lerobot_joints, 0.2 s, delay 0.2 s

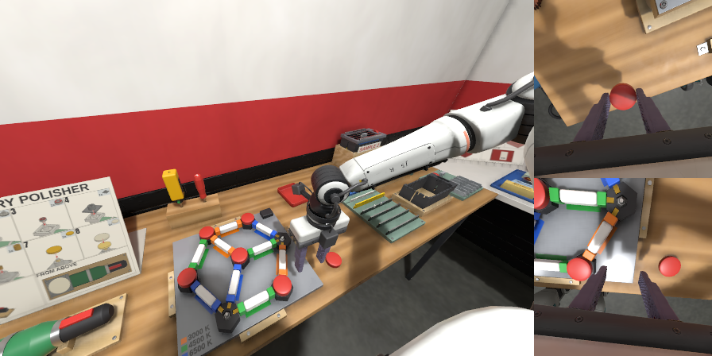R joints -50 126 34 129 -85 59 66, 345 -263 83, 0 1 -100, -7 -100 -1, 58. L joints 77 96 -84 84 -88 83 -25, 323 636 92, 0 1 -100, -23 -97 -1, 48. Torso joints 398. Base. Head -26 34. Camera 150 -39 545, 74 -36 -56, -43 -90 0
{"right_j1.pos": -49.9, "right_j2.pos": 125.9, "right_j3.pos": 33.7, "right_j4.pos": 129.1, "right_j5.pos": -84.7, "right_j6.pos": 59.0, "right_j7.pos": 66.1, "right_grip.pos": 46, "left_j1.pos": 76.9, "left_j2.pos": 96.5, "left_j3.pos": -84.4, "left_j4.pos": 84.4, "left_j5.pos": -88.3, "left_j6.pos": 82.5, "left_j7.pos": -25.5, "left_grip.pos": 37, "t1.pos": 398.1, "forward.pos": 0.0, "left.pos": 0.0, "turn_left.pos": 0.0, "pan.pos": -25.7, "tilt.pos": 34.4}

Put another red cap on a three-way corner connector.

{"right_j1.pos": -46.5, "right_j2.pos": 112.0, "right_j3.pos": 24.2, "right_j4.pos": 123.2, "right_j5.pos": -90.2, "right_j6.pos": 61.5, "right_j7.pos": 50.2, "right_grip.pos": 56, "left_j1.pos": 80.2, "left_j2.pos": 97.7, "left_j3.pos": -87.1, "left_j4.pos": 104.9, "left_j5.pos": -90.3, "left_j6.pos": 83.2, "left_j7.pos": -6.2, "left_grip.pos": 30, "t1.pos": 398.8, "forward.pos": 0.0, "left.pos": 0.0, "turn_left.pos": 0.0, "pan.pos": -25.7, "tilt.pos": 34.4}
